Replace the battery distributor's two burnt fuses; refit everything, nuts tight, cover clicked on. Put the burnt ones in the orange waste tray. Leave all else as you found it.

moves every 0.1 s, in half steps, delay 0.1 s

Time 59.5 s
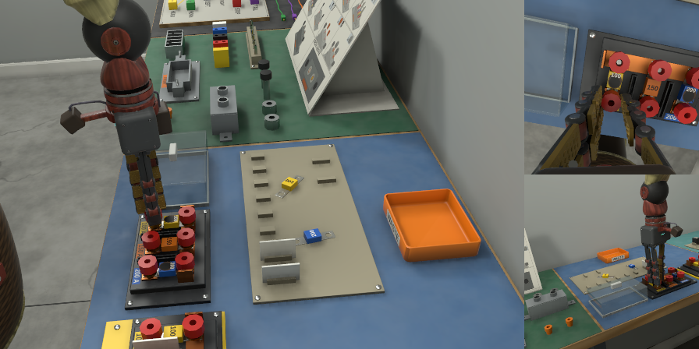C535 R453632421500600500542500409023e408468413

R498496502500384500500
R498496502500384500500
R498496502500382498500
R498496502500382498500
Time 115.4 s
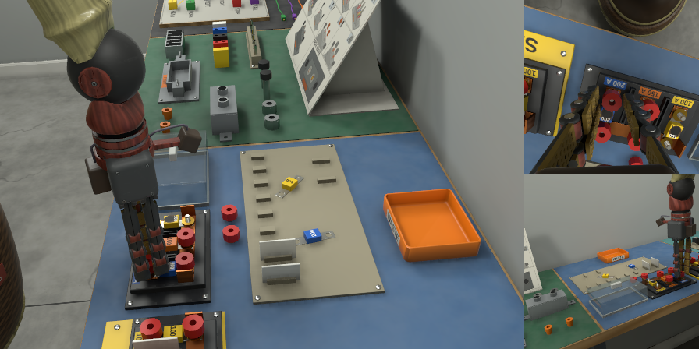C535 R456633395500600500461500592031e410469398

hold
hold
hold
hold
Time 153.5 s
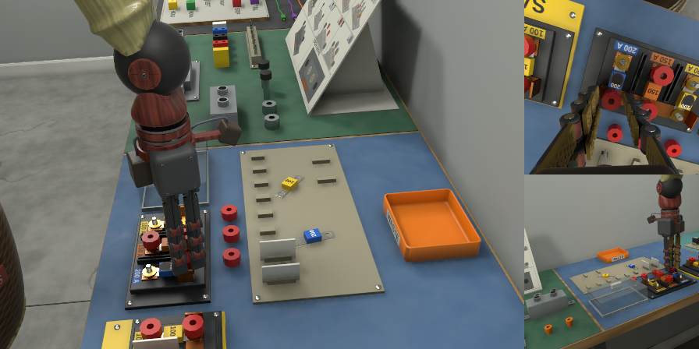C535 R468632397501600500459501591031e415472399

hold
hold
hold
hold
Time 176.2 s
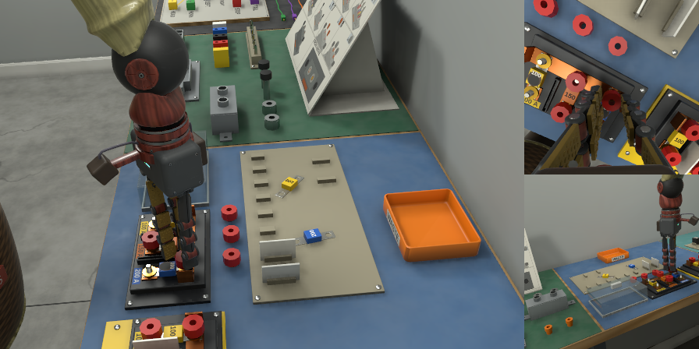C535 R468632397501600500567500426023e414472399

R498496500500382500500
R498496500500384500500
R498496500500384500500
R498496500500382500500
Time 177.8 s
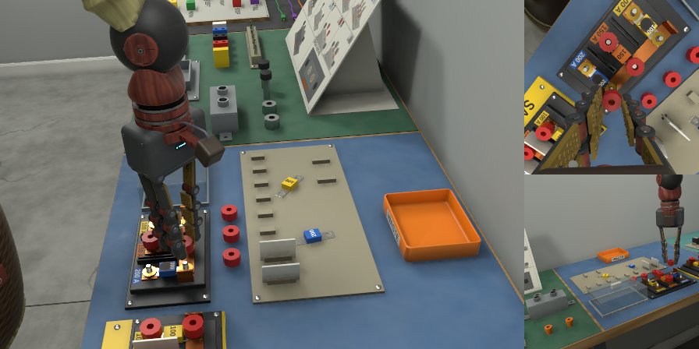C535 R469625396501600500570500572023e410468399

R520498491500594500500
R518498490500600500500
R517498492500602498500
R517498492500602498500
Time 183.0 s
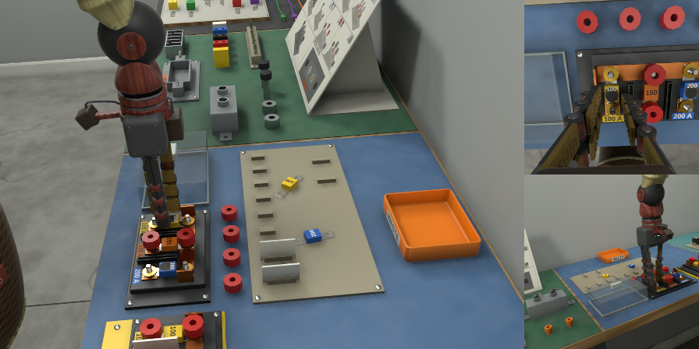C535 R457635422500600500508500400025e411471413

R498500498
hold
R498496498500500500486
hold
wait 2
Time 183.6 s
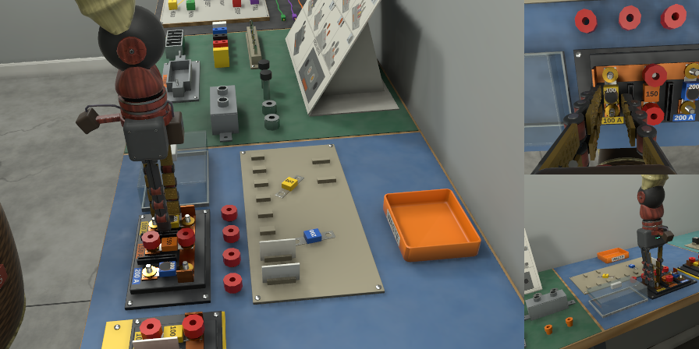C535 R457636422500600500508500400025e411472413

hold
hold
hold
hold
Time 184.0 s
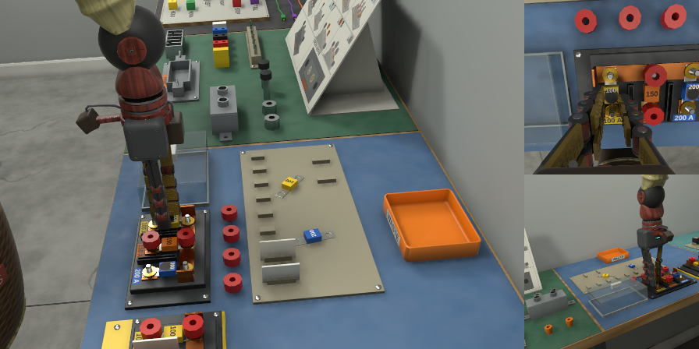C535 R457636422500600500508500400018e411472413

hold
hold
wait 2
R498490500
R498480500
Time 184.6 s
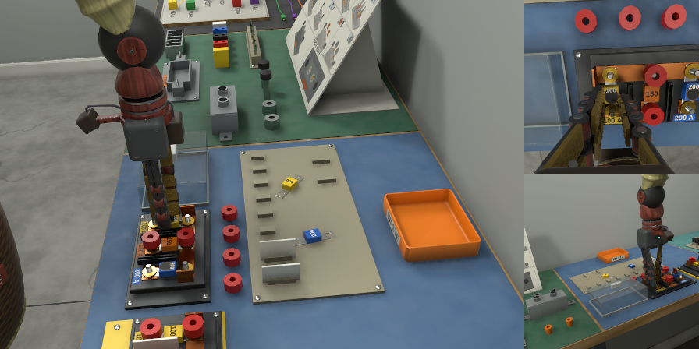C535 R457635422500600500508500400018e411472413

R498474498
R496472497
R500462498
R508454501
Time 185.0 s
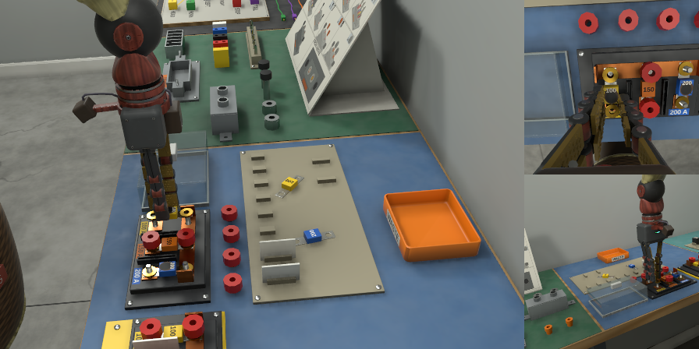C535 R457630422501600500508500400018e408469412

R526466504
R549482507
R575494511
R593498516
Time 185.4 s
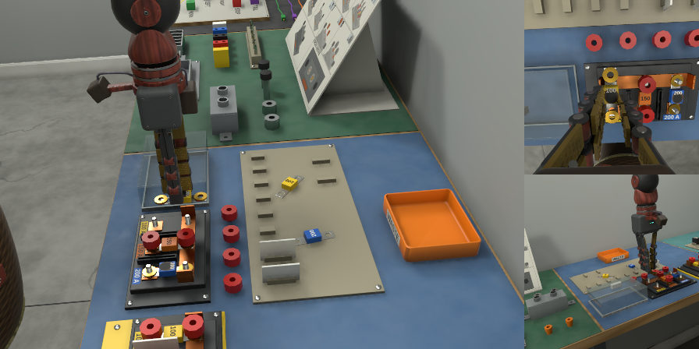C535 R465625423500600500508500400018e407467412

R607500518
R612500519
R616498519
R614498519
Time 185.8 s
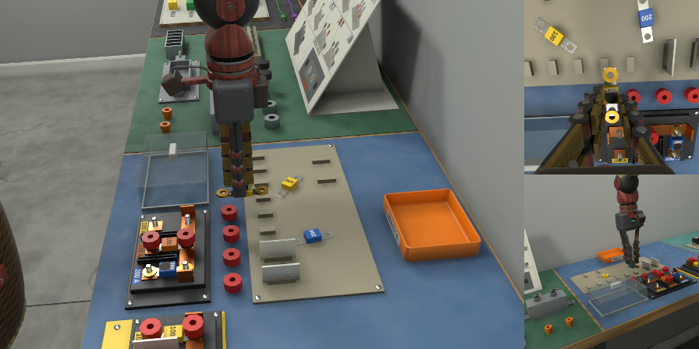C535 R490625427499600500508500400018e421475414

R607500518
R597504516
R581518514
R563536511
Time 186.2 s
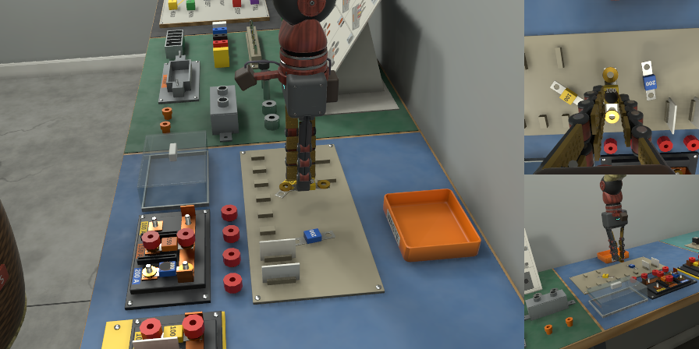C535 R513627431499600500508500400018e434486417

R536544505
R516540502
R500522498
hold
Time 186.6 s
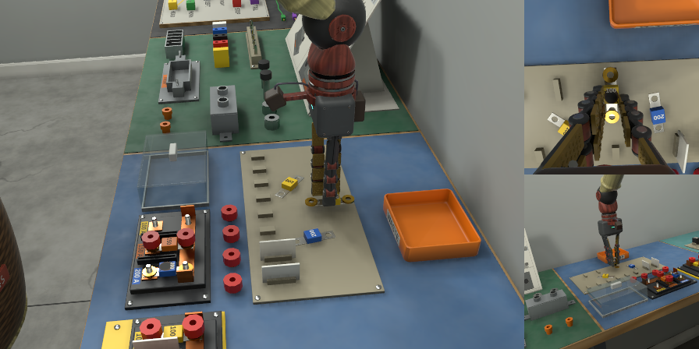C535 R521636433500600500508500400018e442496418

R496496497
hold
hold
hold
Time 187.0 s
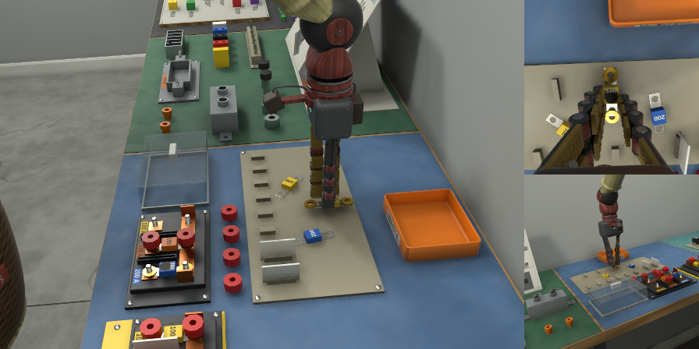C535 R520637433500600500508500400018e443496418

R498502500
R498506500
R498510500
R498508500500500500510
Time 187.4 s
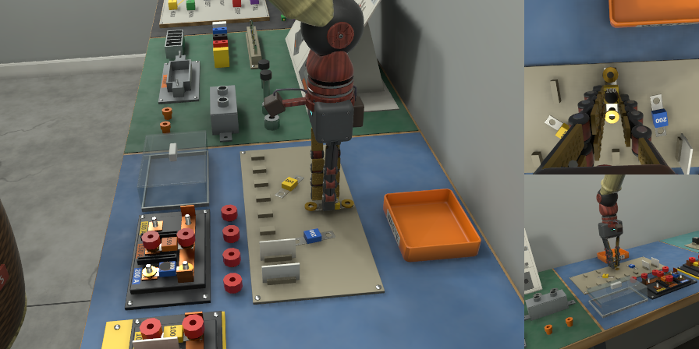C535 R521638433500600500508500400018e443497418

R498504500500500500507
hold
hold
hold
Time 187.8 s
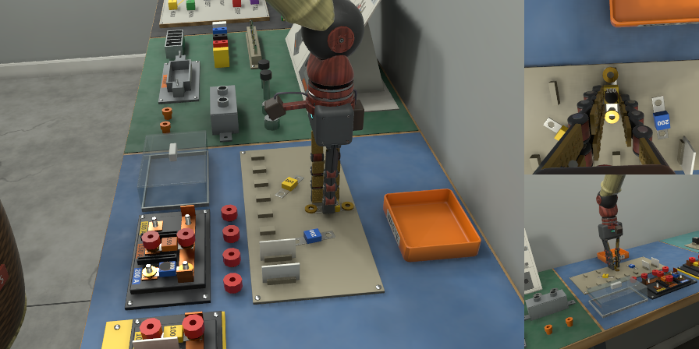C535 R521640433500600500508500400022e444498419

hold
hold
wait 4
R496494497
hold
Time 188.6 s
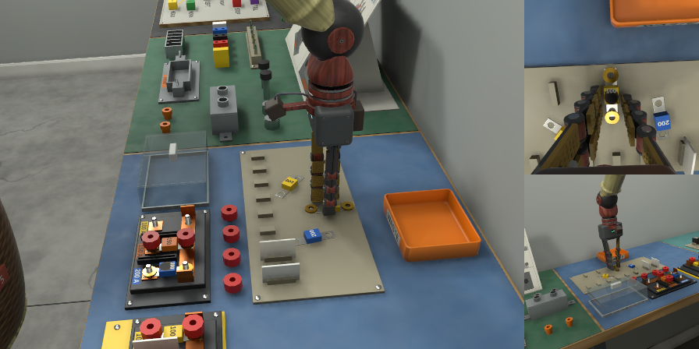C535 R521640433500600500508500400025e444498419

hold
hold
R496480501500506500500
R495464503500514500500
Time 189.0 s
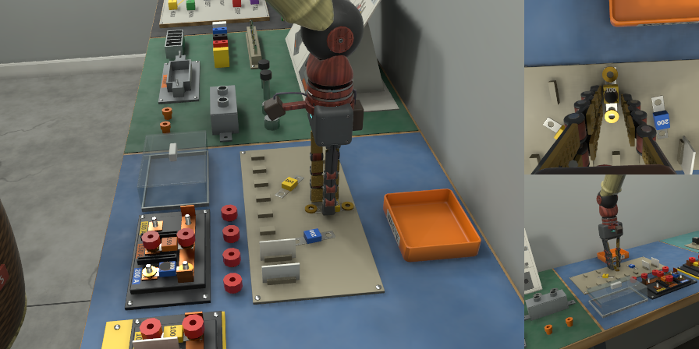C535 R520639433500600500508500400025e444498418

R493464507500528498500
R486480510500544500500
R484488516500564500500
R483492520502578500500
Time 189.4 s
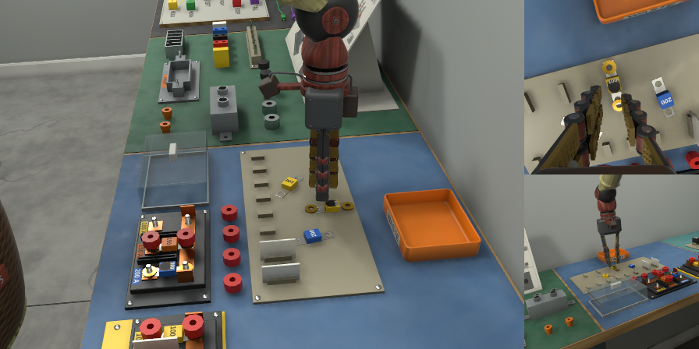C535 R519634435501600500481500402025e441494419

R480494523502588500500
R478494525500594500500
R478494525500598500500
R478494525500598500500
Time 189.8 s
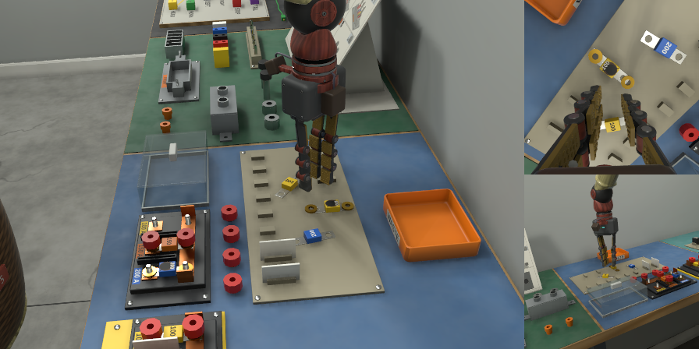C535 R515633441501600500424501435025e439492422

R478496525502598500500
R478496525502596500500
R478494523500594500500
R480492523500590500500
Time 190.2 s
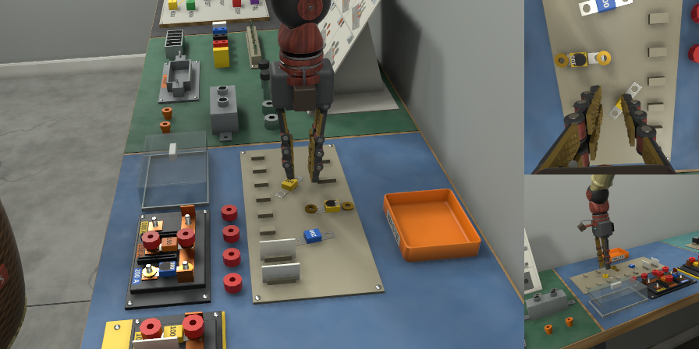C535 R511633446501600500400501503025e436491425

R483494520502576500500
R486498514502558500500
R491506509500540500500
R493514505500524500500
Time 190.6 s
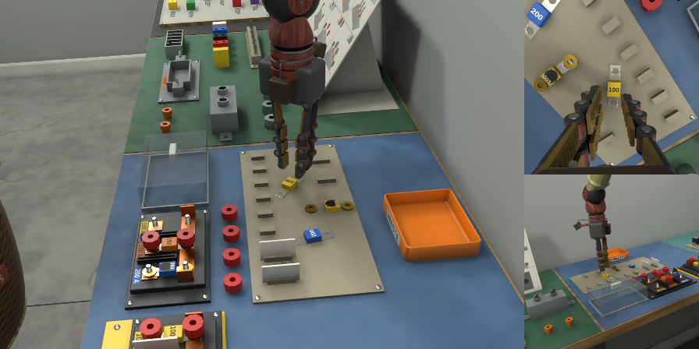C535 R508633451501600501415500552025e435490427

R496512501500510500500
hold
R498496498500500500500
hold
R496498497
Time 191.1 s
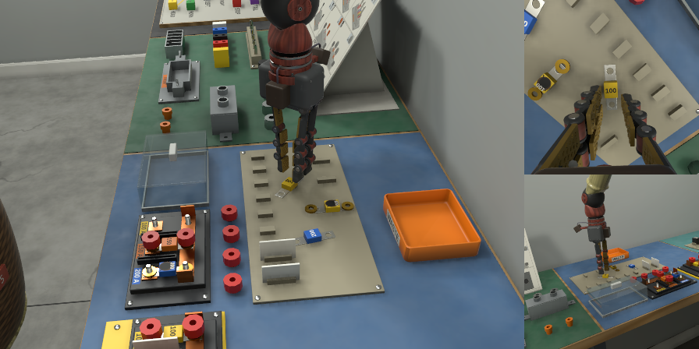C535 R508635451500600500419500558025e436491428

R496504497
R496512497
R498516498
R498516498
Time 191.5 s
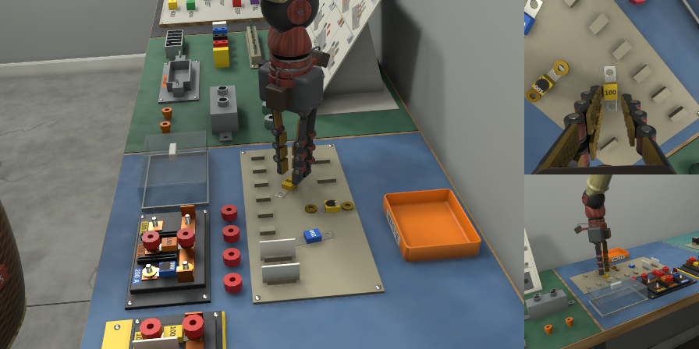C535 R507637451500600500419500558025e436492428

hold
hold
hold
R496498497500498500487
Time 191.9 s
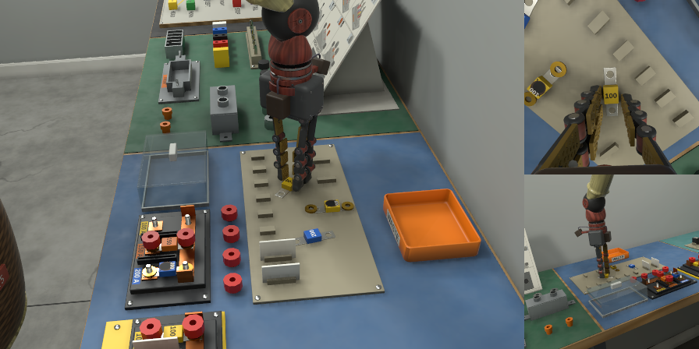C535 R507639451500600500419500558025e437494428

hold
hold
hold
hold
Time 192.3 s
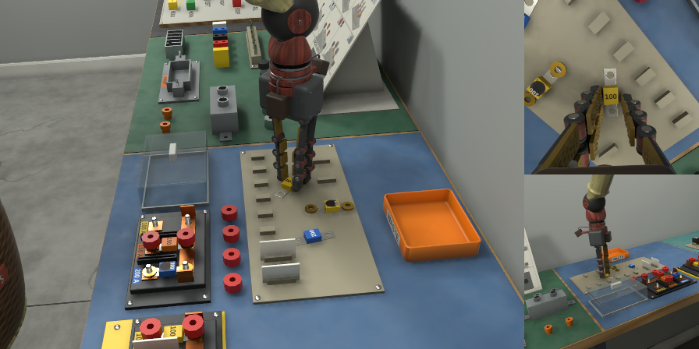C535 R507640451500600500418500557025e437494428

hold
R498496500
hold
R498496500500500500493
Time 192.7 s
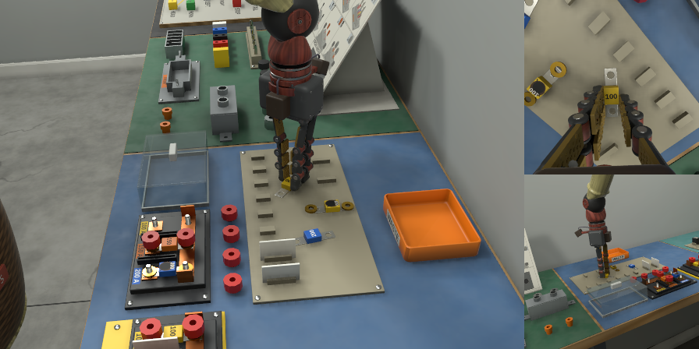C535 R507640451500600500418500557018e437494428

hold
hold
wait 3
R498474498
R496450497
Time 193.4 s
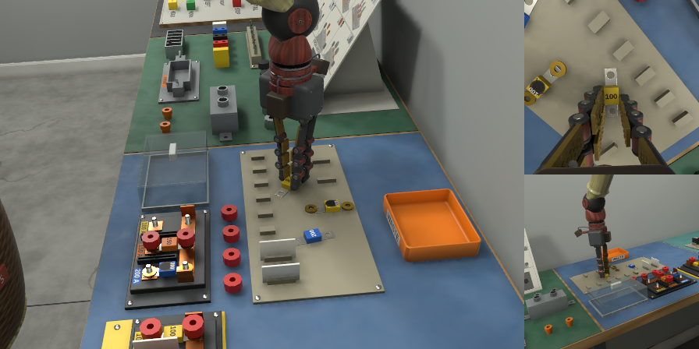C535 R507639451500600500418500557018e437494428

R496426497
R491416495500494500500
R482418487500478500500
R467438479500460502500
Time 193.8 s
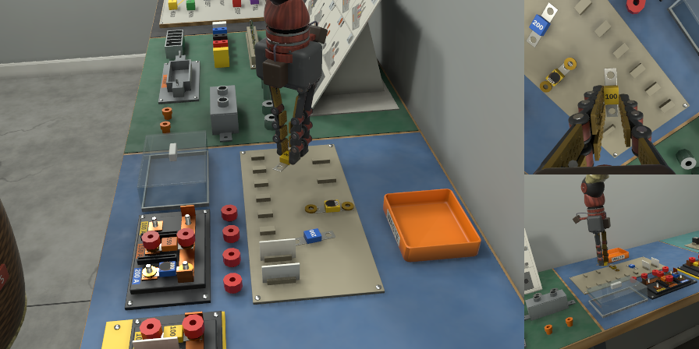C535 R506624451501600500416501554018e431485427

R455466473500444502500
R446488470500432500500
R438500465500422500500
R433502460500416502500
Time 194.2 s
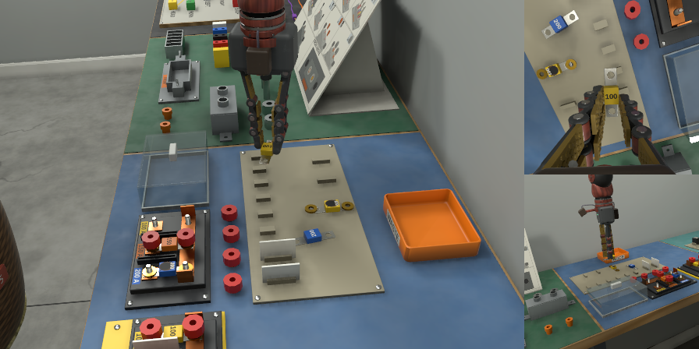C535 R496618445501600500401501512018e423477423

R431502460500414502500
R431502460500414500500
R431502460500414500500
R431502460500412502500
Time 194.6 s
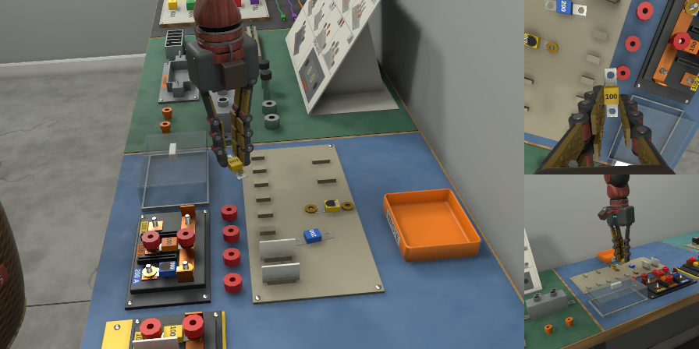C535 R482619436501600501414501450018e415471419

R431500460498412502500
R433502460498414500500
R437502462500418500500
R440504465500426502500
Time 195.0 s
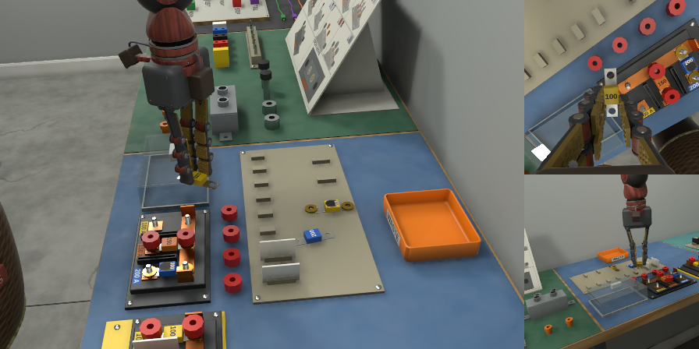C535 R467620428501600500462501408018e407466414

R450520470500436502500
R461538478500450500500
R476548486500470500500
R489544492500486500500
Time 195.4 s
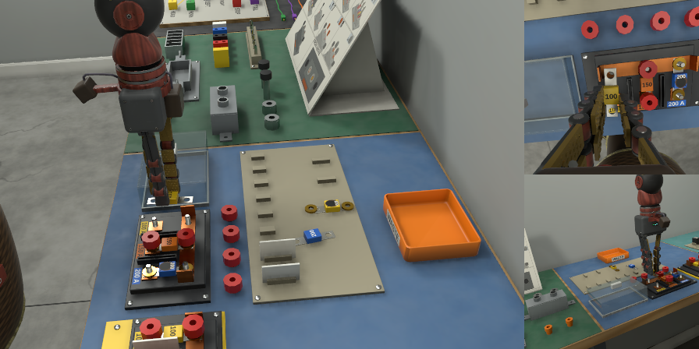C535 R457627422500600501504501400018e405466412

R496524497
hold
R496494497500500498500
hold
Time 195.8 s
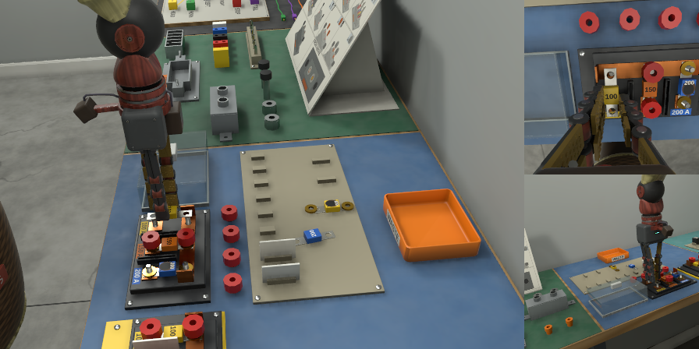C535 R457632422500600501508501400018e408470412

hold
R500498498
R501500496
hold
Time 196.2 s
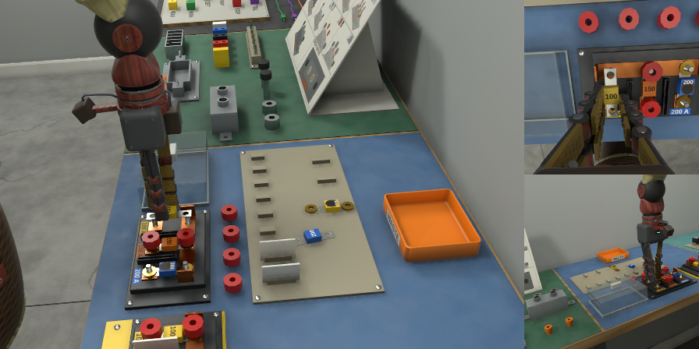C535 R457632422500600501508501400018e408470412

R498498498
R498500500
R498504500
R498506498
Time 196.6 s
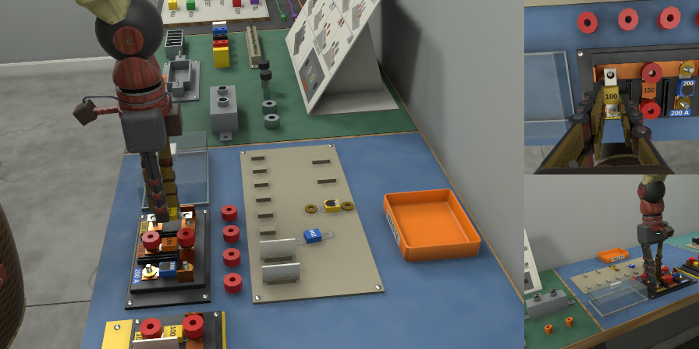C535 R457632422500600501508501400018e409470412

R498506498
R498506498
R496506499
R496506499
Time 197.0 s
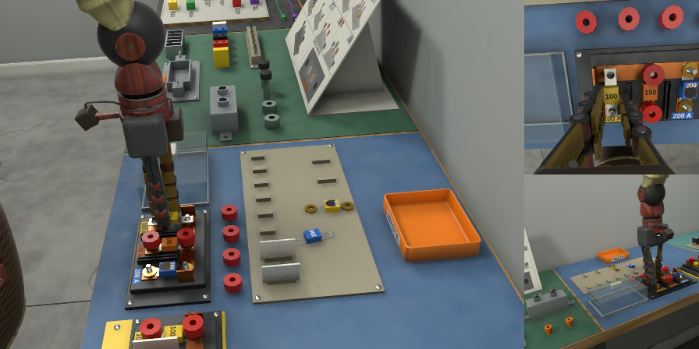C535 R457634422500600501508501400017e410471412

R498506500500498500510
R498502498500498500507
R498498498500500500500
hold
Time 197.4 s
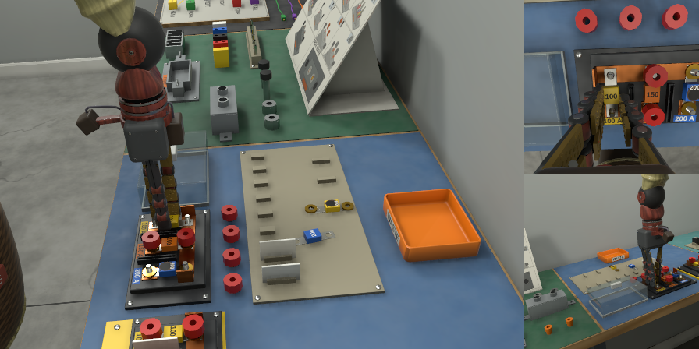C535 R457636422500600501509501400020e411472413

hold
hold
hold
hold
